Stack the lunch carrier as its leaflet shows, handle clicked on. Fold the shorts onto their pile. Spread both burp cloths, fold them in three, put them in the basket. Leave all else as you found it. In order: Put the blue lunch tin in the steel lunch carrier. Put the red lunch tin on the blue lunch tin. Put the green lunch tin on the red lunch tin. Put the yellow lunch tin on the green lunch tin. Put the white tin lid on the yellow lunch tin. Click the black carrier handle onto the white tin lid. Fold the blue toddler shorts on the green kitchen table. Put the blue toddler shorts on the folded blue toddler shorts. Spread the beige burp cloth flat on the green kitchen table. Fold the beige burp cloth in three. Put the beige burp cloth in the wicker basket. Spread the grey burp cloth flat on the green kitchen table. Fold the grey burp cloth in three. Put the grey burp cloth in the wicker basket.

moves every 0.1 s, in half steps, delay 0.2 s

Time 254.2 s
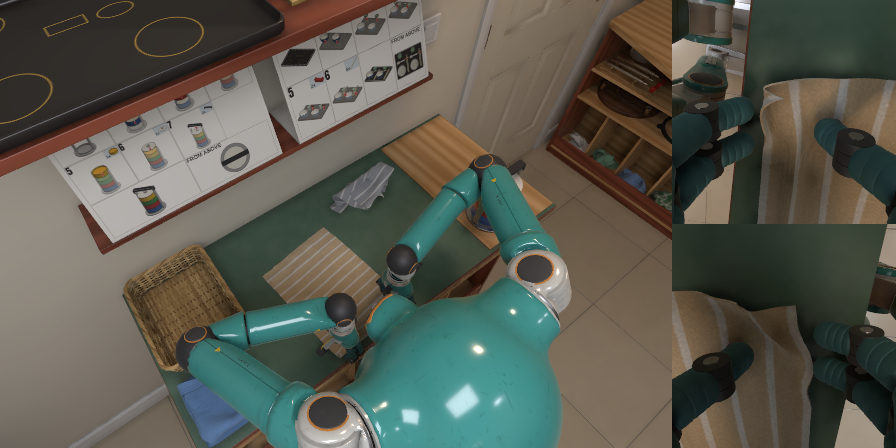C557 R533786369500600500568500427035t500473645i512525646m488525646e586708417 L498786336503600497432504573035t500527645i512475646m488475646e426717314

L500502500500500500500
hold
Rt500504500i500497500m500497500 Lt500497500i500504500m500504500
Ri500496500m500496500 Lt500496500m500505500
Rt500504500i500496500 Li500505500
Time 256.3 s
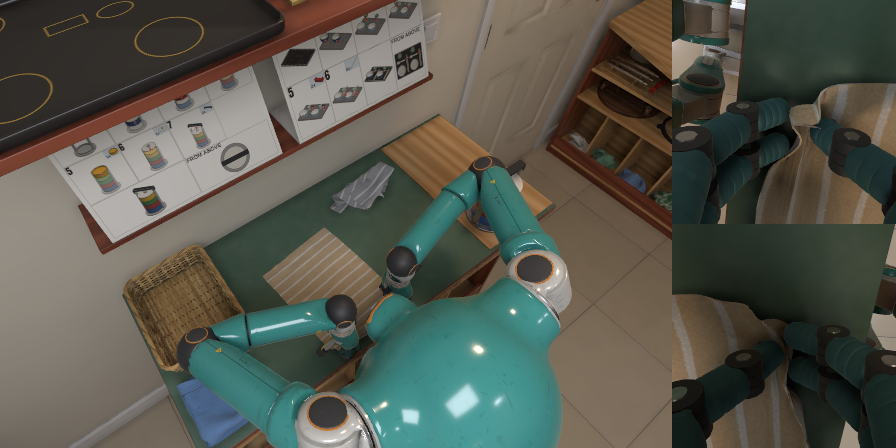C557 R533786369500600500568500427000t500491646i512507647m488509647e586708417 L498786336502600498432503573010t500524646i512497647m488497647e427717314

Ri500494500m500494500 Lt500467484i500521486m500521486
Ri500493499m500493499 Lt500473487i500519488m500518489
Rt500504499i500497499m500497499 Lt500475487
Rt500516493i500489495m500489495
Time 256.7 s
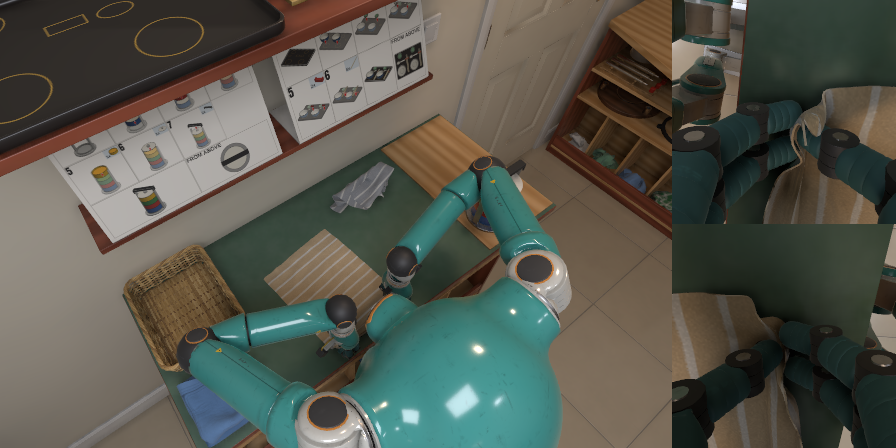C557 R533786369500600500569500427000t500490647i512505648m488506648e586708417 L498787336502600497432504573000t500514643i512502644m488502644e427717314

Rt500527485i500481489m500481489 Li500519489m500519489
Rt500534478i500474484m500474485
Rm500475485
hold
hold
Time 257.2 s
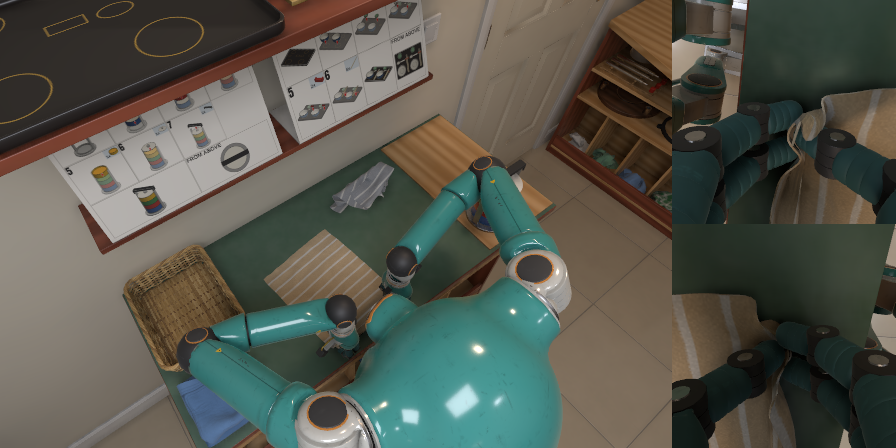C557 R533786369500600500569500427000t500493646i512503647m488504647e586708417 L498786336503600497432504573000t500514643i512502644m488502644e427717314

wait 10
R492480510498502498500 L488482513e494476501
R484458520495502497500 L479464525500500498500
R477446528 L472454533
R474448530 L470456533500500500500
R469450534502500502500 L467454536503500503500
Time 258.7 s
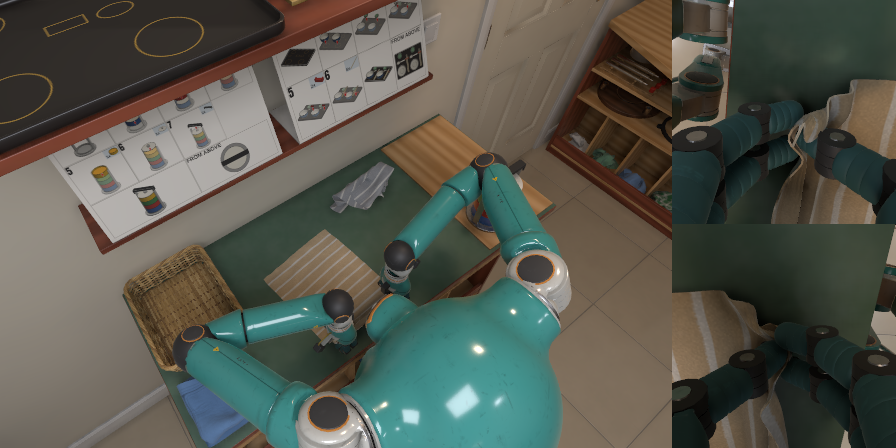C557 R530780372501600498568498427000t500493646i512503647m488504647e586702418 L495781340503600497432504573000t500514643i512503644m488502644e424711313

R467452536505500503500 L467456536503500505500
R467454536505500503500e492460502 L467456536506500507500
R467454536505500503500 L467456534505500505500
R465454536505500503500 L465456534505500505500
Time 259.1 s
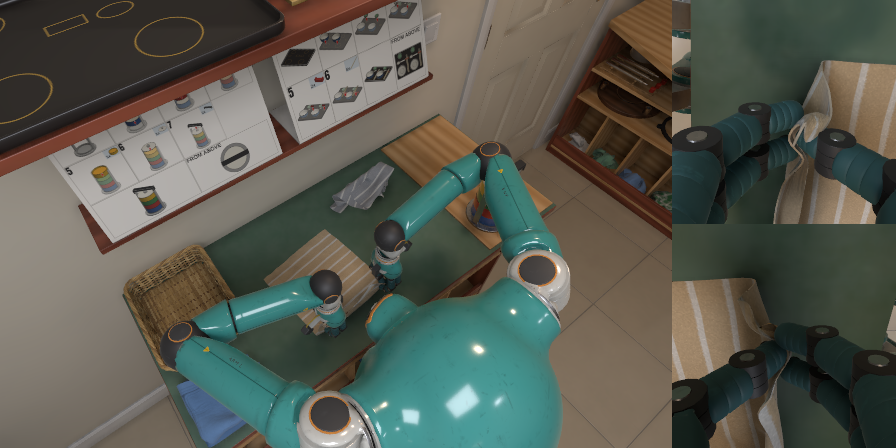C557 R523770379500600500568500427000t500493646i512503647m488504647e585694418 L488772348501600499432501573000t500514643i512503644m488502644e422703312

R465454536505500505500 L467458536505500505500
R465456538505500505500 L467458536505500505500
R465456538505500505500 L465458536505500505500
R465456536505500505500 L467458536505500505500e497464497
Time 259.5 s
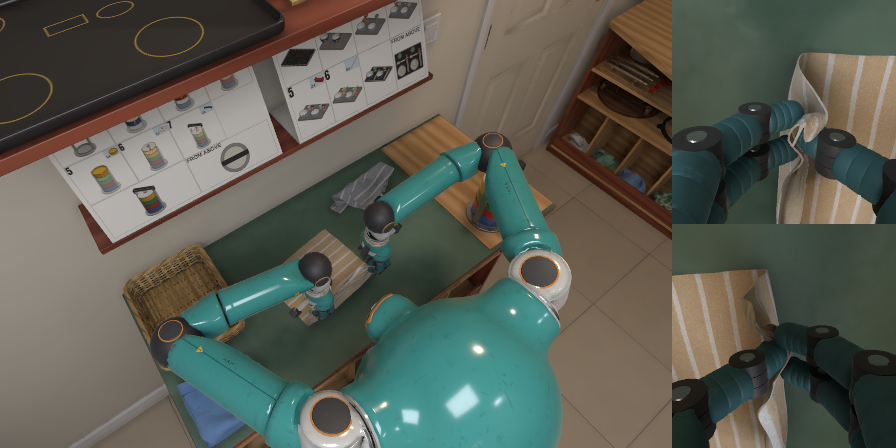C557 R516759388496600504568505427000t500493646i512503647m488504647e583687418 L480762356497600503432495573000t500514643i512503644m488502644e421696311

R465456536505500503500 L465458536505500505500
R465456538505500503500 L465458536505500505500
R467458536505500505500 L467460536505500505500
R470464531 L472466531505500505500
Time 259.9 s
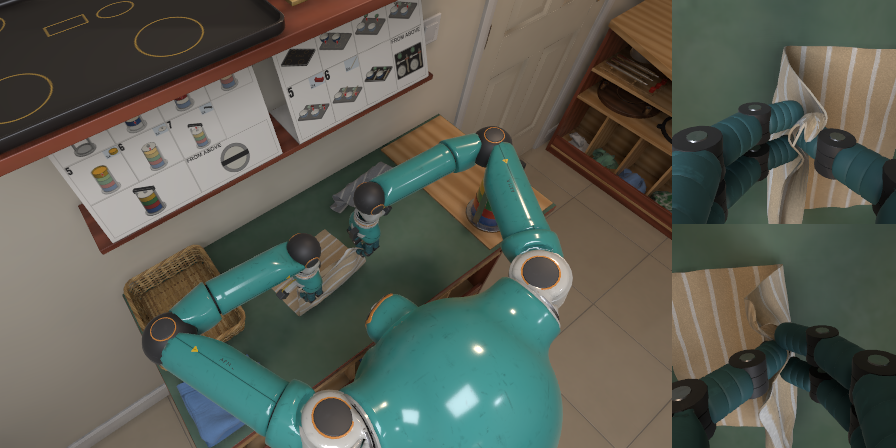C557 R508750396494600507568510427000t500493646i512503647m488504647e581683417 L473753364493600507432490573000t500514643i512503644m488502644e421689310

R477472526503500503500 L478472523
R488486513 L487486513
R497494505
L500500500
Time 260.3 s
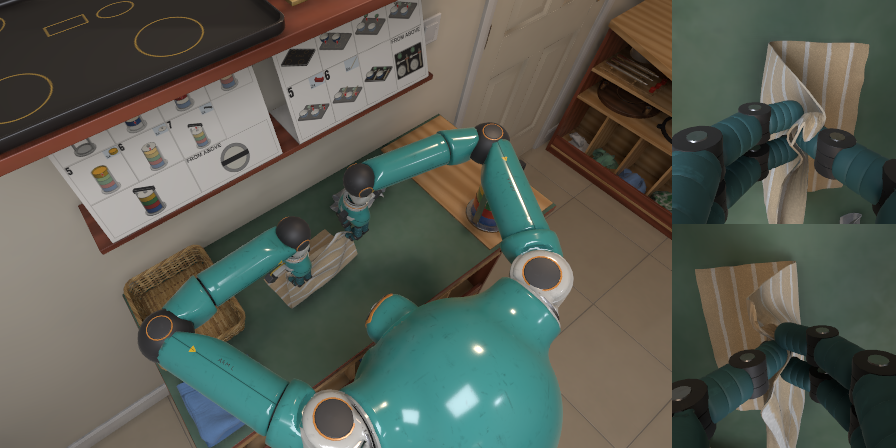C557 R502743402491599510568513427000t500493645i512503647m488504647e579680417 L467746370491599510432487572000t500514643i512503644m488502644e421686310

R500500500
hold
hold
hold
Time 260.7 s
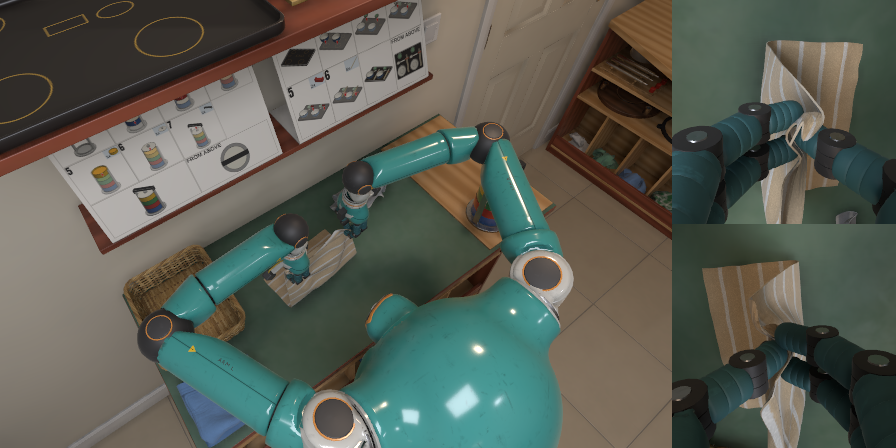C557 R502742403491599510567514427000t500493645i512503647m488504647e579680417 L467746370491599510432486572000t500514643i512503644m488502644e421686310

hold
hold
hold
hold
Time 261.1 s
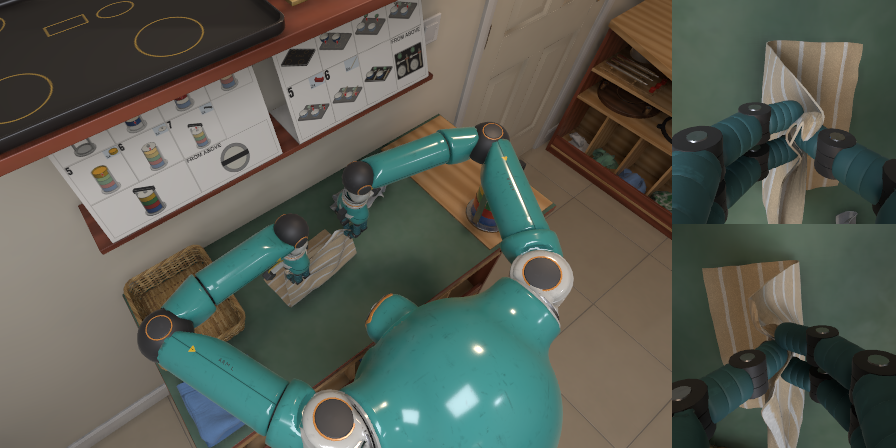C557 R502742403491599510567514427000t500493645i512503647m488504647e579680417 L467746370491599510432486572000t500514643i512503644m488502644e421686310

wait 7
R488490513 L488488513
R475484526 L475482526
R472502531 L472500529502500502500
R473526528502500502500 L473526528
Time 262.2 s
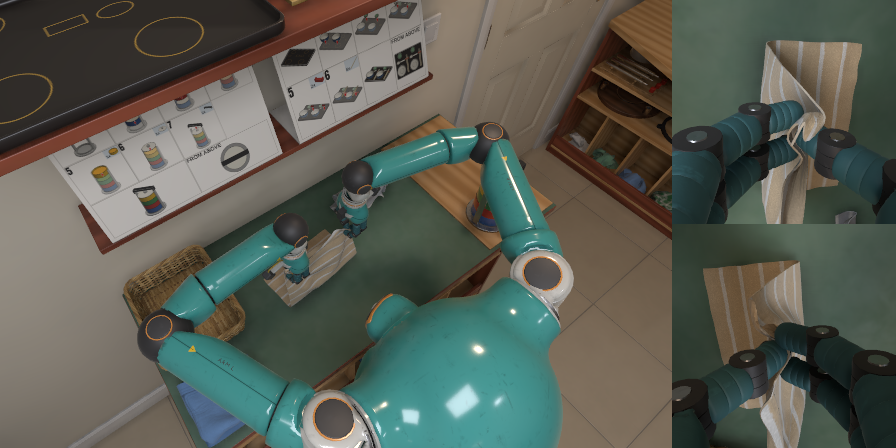C557 R500741404491599510567514427000t500493645i512503647m488504647e577680416 L465744372491599510432486572000t500514643i512503644m488502644e421685311

R475538526 L475540526502500502500
R475540526503500503500 L475540526503500503500
R475540526e483518498 L477540526
R477540526502500502500 L477540526502500502500
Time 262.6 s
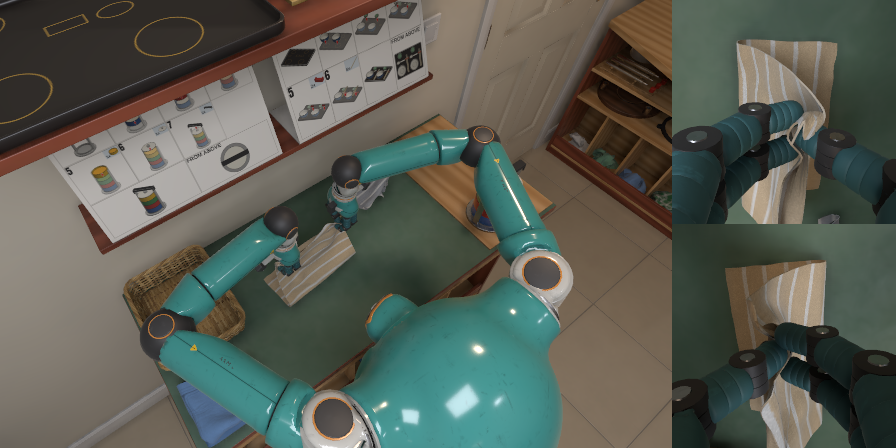C557 R494746411490599511567515428000t500493645i512503647m488504647e573684416 L459750378490599511433485572000t500514643i512503644m488502644e421689312

R475538526503500503500 L475542526502500502500
R477540524 L475542526502500502500
R477540526502500502500 L477540526502500502500
R477540526502500502500 L477538524503500503500
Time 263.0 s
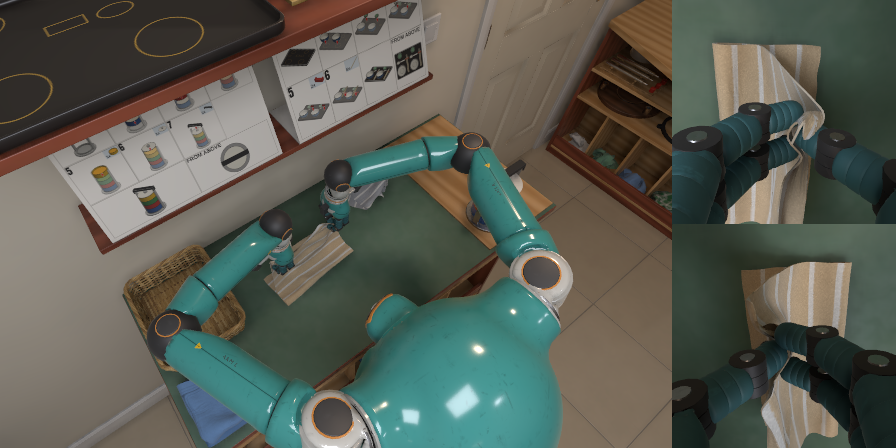C557 R489755416488598513567517428000t500493645i512503647m488504646e569689415 L454759384488599512433483572000t500514643i512503644m488502644e422694314

R477540524502500502500 L478540523
R478540523503500503500 L477542524502500502500
R478538523 L478538523502500502500
R482534520 L482532520503500503500
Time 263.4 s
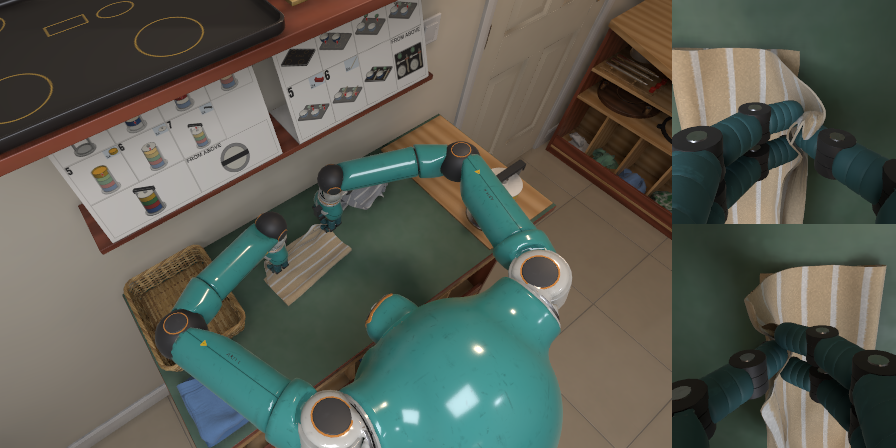C557 R484764422487598514567519428000t500493645i512503647m488504646e564695414 L449768389487598514433481572000t500514643i512503644m488502644e424699316

R488518511 L490518510
R497504503 L497506503
R500500500
hold
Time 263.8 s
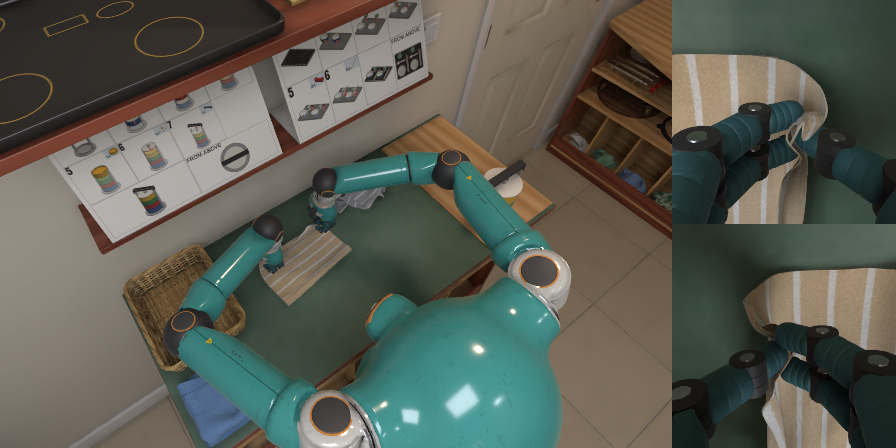C557 R481770425486598515567520428000t500493645i512503647m488504646e562698413 L446773393486598515433479572000t500514643i512503644m488502644e425702317

hold
hold
hold
hold
hold
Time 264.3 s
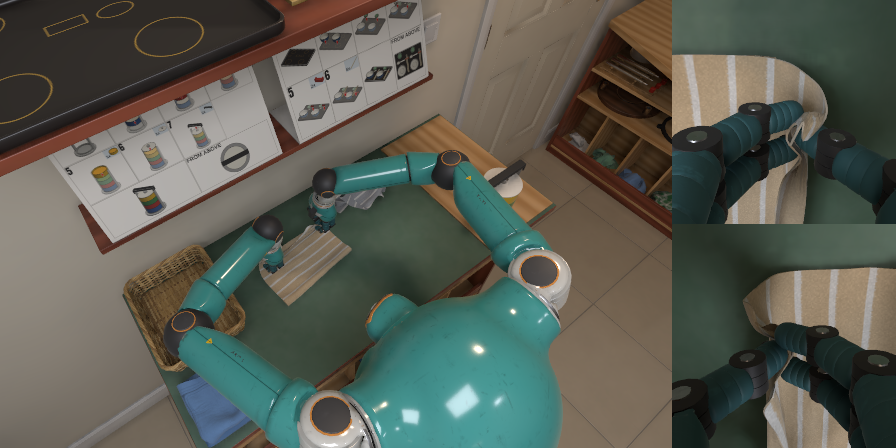C557 R481770425486598515567520429000t500493645i512503647m488504646e562698413 L446773393486598515433479572000t500514643i512503644m488502644e425702317

R505512495 L505508495498500498500
R512524489497500497500 L510518492497500495500
R515528484495500495500 L512524489495500495500
R513524483493500495500 L512520487495500495500
R515522482492500493500 L513518485492500493500
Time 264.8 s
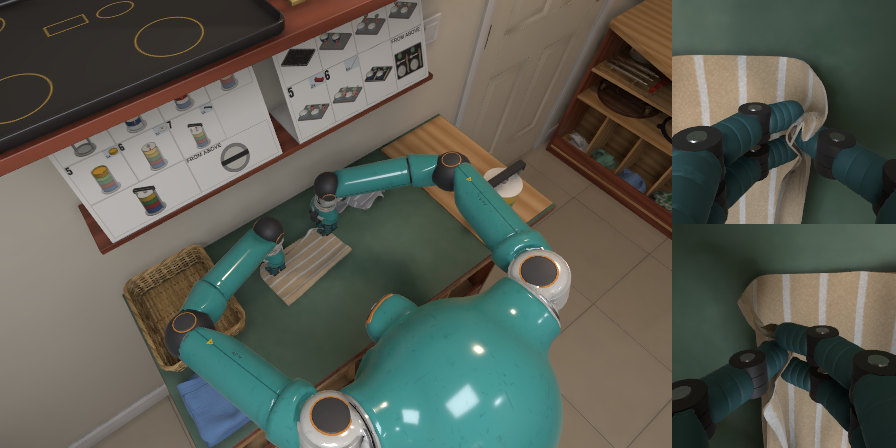C557 R483774423488598513567518428000t500493645i512503647m488504646e562700413 L447776391488598513433482572000t500514643i512503644m488502644e425703317

R517522482492500492500 L515516484492500493500
R518522482492500492500 L515516484492500493500
R518522482492500492500e500504500 L515516482492500492500
R518518482492500493500 L517514482492500492500t500476487
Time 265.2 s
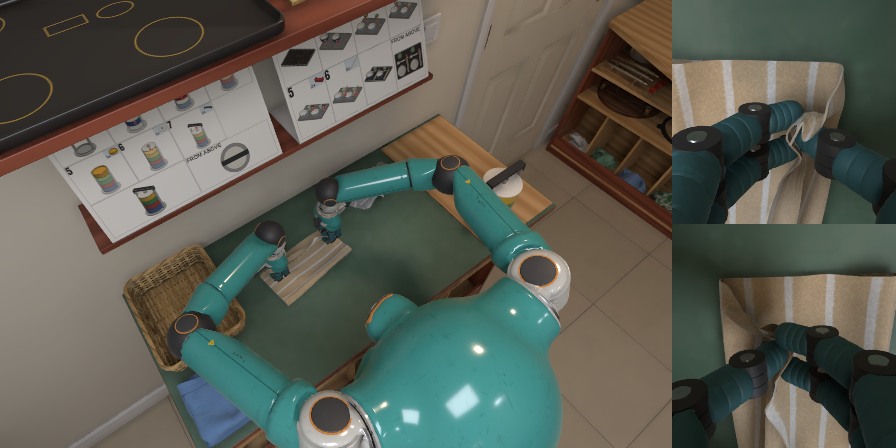C557 R486779419493600507568510427000t500493645i512503647m488504646e562703413 L451780388493599508432489573000t500514643i512503644m488502644e425706317

R518516480492500493500 L517512482492500493500
R518516482492500493500 L517510484492500493500
R518514482492500493500 L515510484492500493500
R512508487 L510506490
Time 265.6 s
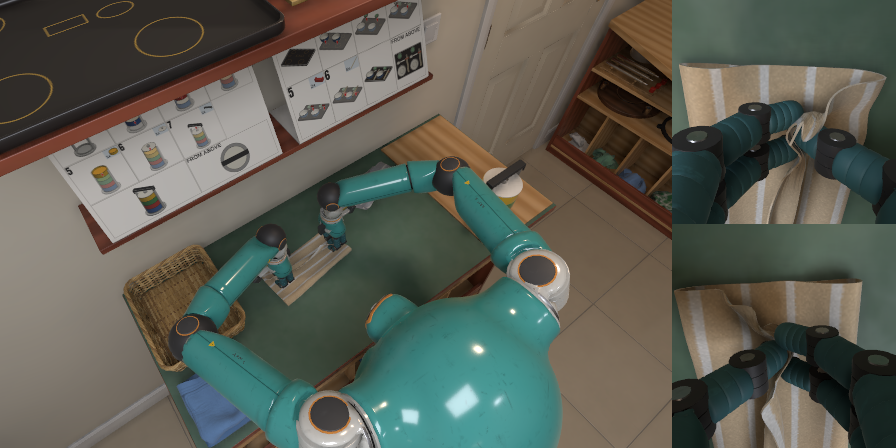C557 R490783415498600502568502427000t500493645i512503647m488504646e563704413 L454783384498600502432498573000t500514643i512503644m488502644e426708316

hold
hold
hold
hold
R502500500505500503500t500530480i500477486m500477486 L500500500505500503500t500476488
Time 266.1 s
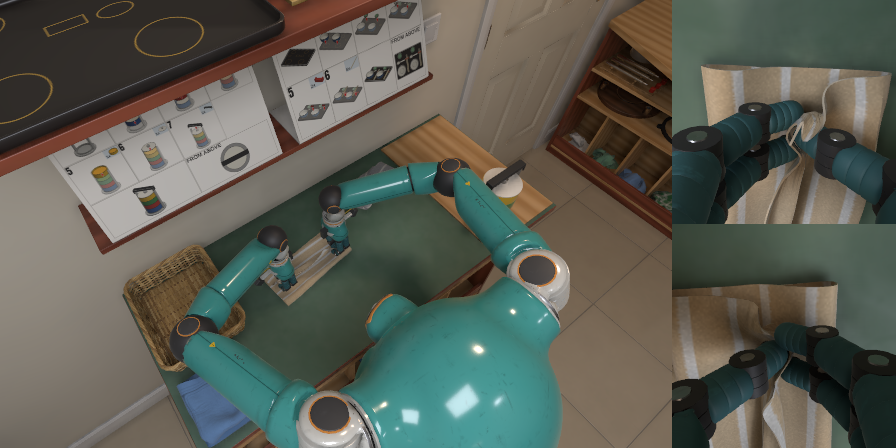C557 R492784413500600500568500427000t500493645i512503647m488504646e564705413 L456784382500600500432500573000t500514643i512503644m488502644e426708316

R502498500508500507500t500520488i500487492m500487492 L502498498508500507500t500484493i500508494m500508494e495490495
R502498498508502508500t500498497i500507498m500506498 L503498495508500507500t500499499i500488500m500488500
R502498498508502508500t500483500i500520500m500519500 L503496497508500508500t500511502i500474502m500474502
R503498497508500507500t500479501i500522501m500521501 L503498497508500508500t500514503i500472502m500473502
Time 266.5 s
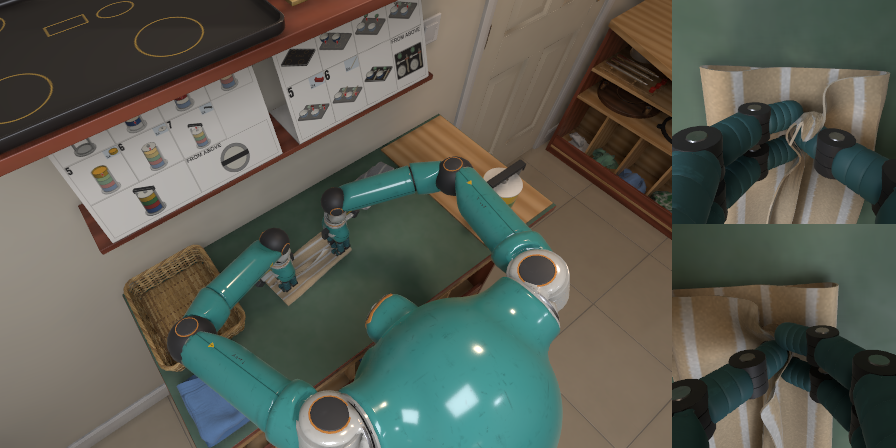C557 R492783413496600504568506427000t500493645i512504646m488506646e566704414 L456783382496600504432494573000t500513643i512500644m488500644e425707315

R502496498508500508500i500519501m500519501 L502496498510500508500t500515503i500476502m500479502
R502498498510500508500t500492500i500509500m500508500 L502498498510500508500t500506502i500490501m500491501
R504498499508500507500t500498500m500502500 L503498497508500507500t500501500i500498500
R502498498505500505500i500499500 Lt500499500
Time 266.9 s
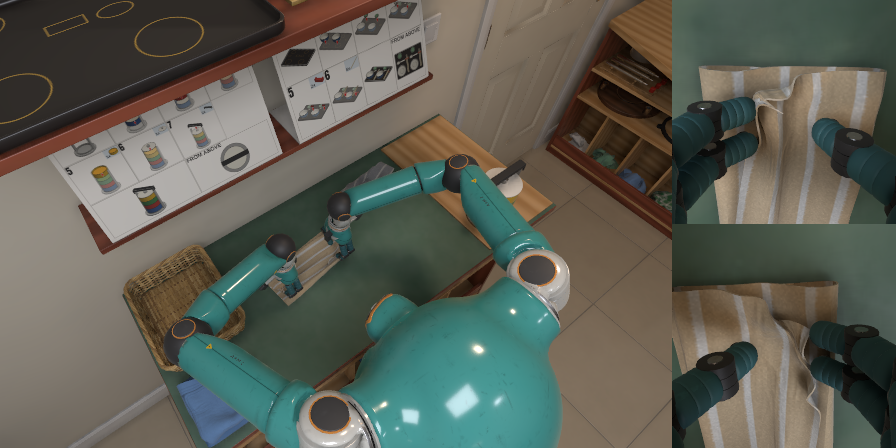C557 R493783412490599511567515427035t500474646i512525646m488526646e569703415 L456783381490599511432485572036t500527645i512473647m488474646e424706314

R500500500i500499500 Li500502500m500501500
hold
hold
R503488495498500498500 L503490495
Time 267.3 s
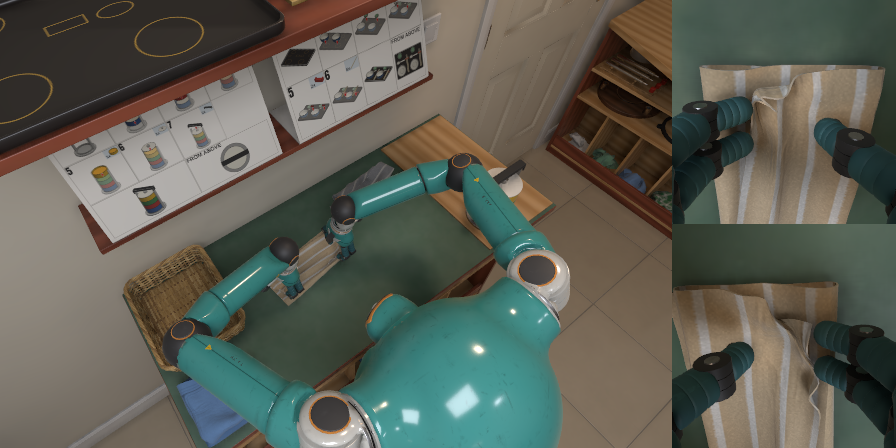C557 R493783412488598513567518428034t500474646i512525646m488525646e570703415 L457783381489599513433483572035t500526645i512475647m488475647e424706314

R507478492 L508478490498500500500
R508472492498500498500 L510472490498500498500
R508474490497498497500 L510474490
R508474490 L510476490497500497500
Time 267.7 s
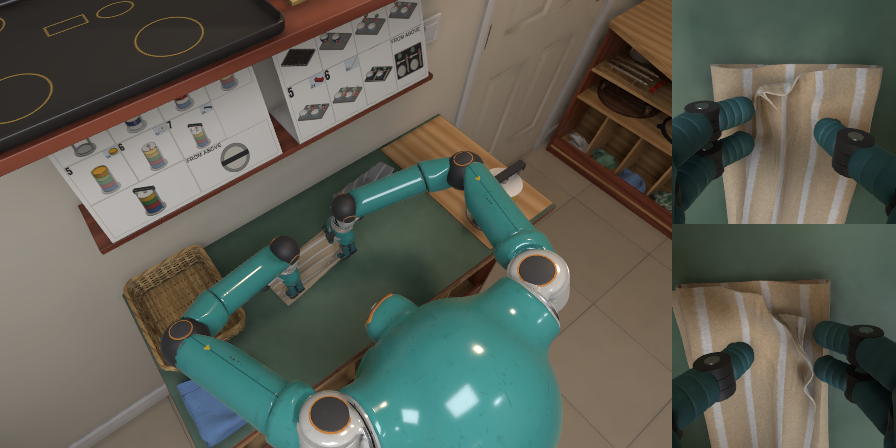C557 R494779411489599512567516428034t500474646i512525646m488525646e571701416 L458779380489599512433484572034t500526645i512475647m488475647e423704313

R508476492498500498500 L508476490
R505486497 L505484495
hold
hold
